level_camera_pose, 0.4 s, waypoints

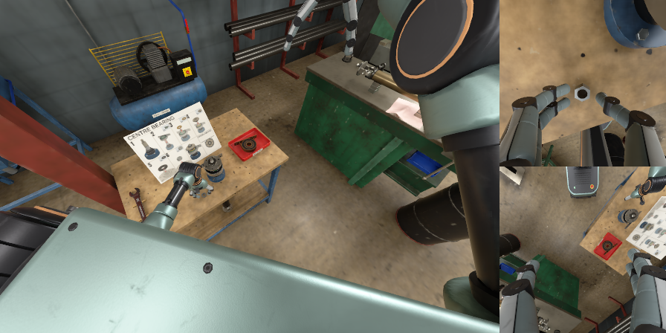R 168 183 473, 0 100 0, -97 0 24, 126, tips 0 -75 146, 12 74 147, -12 74 147. L -249 828 361, 0 100 0, 99 0 15, 37, tips 0 28 145, 12 -27 147, -12 -26 147. Base. Camera 857, 0 84 54, 100 0 0
R542546368500600500403500524126t500500500i500500500m500500500 L438707340500600500599500515037t500500500i500500500m500500500 B500500500

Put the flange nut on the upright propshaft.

L438710340500600500599500515038
